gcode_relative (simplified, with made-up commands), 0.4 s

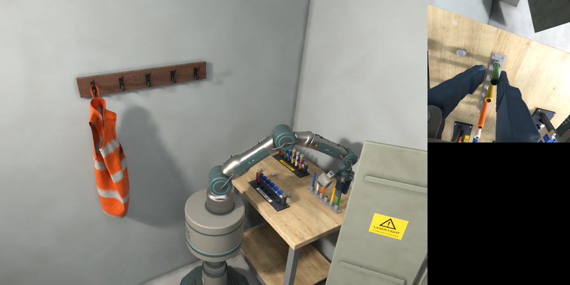R 686 -171 120, 1 1 -100, -98 -17 -1, 27. Base. Camera -385 -1270 1218, 25 84 -49, 96 -29 0

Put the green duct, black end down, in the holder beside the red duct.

G91 G1 X0.4 Y0.2 Z0.2 A-0.4 B0.2 C0.0 S8.0
